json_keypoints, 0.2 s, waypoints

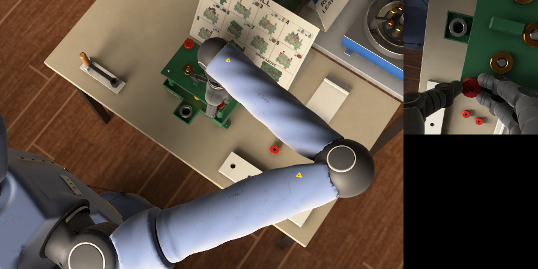R 621 -168 980, -1 0 -100, 99 16 -1, 21, tips 0 -24 176, 15 20 177, -15 19 177. Base. Camera 196 -504 2509, 19 20 -96, 59 -81 -5
{"arm": {"points": [622.4, -168.8, 1099.8, 601.2, -171.7, 980.0, 641.7, -165.1, 979.7], "thumb": [0.0, -24.0, 176.3], "index": [15.2, 20.0, 177.3], "middle": [-15.2, 19.2, 177.0]}, "base": [0.0, 0.0, 0.000]}

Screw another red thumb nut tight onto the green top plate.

{"arm": {"points": [624.3, -169.5, 1101.2, 603.6, -176.7, 981.3, 643.3, -160.9, 981.1], "thumb": [0.0, -25.5, 176.3], "index": [15.2, 21.6, 177.2], "middle": [-15.2, 20.7, 177.0]}}
